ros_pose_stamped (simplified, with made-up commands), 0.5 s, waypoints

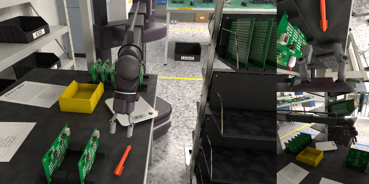R 848 -683 119, 21 -31 -93, 83 56 0, 42. Camera 1288 -951 548, -69 53 -49, 61 79 0
pose: {position: {x: 0.8481, y: -0.6827, z: 0.1187}, orientation: {x: 0.460, y: 0.868, z: -0.088, w: 0.168}}
gripper: {position: 0.0418}

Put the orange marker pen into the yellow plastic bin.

pose: {position: {x: 0.8484, y: -0.6826, z: 0.0124}, orientation: {x: 0.459, y: 0.866, z: -0.091, w: 0.174}}
